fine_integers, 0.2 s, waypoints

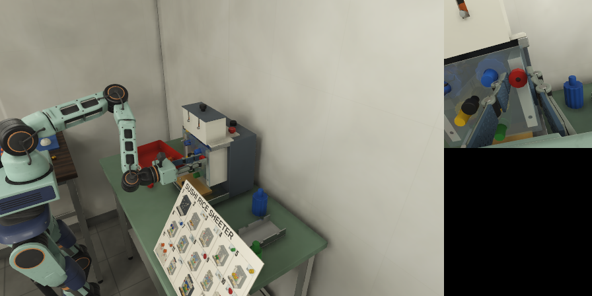R 609 -213 240, 100 1 -1, 1 -100 1, 30. Base. Camera 148 -1110 841, 47 74 -48, 84 -54 0
60935,-21251,24050,22243,176,22129,3044,0,0,0

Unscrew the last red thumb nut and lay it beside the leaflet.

60995,-21131,24101,21187,2362,21165,4544,1,-17,1
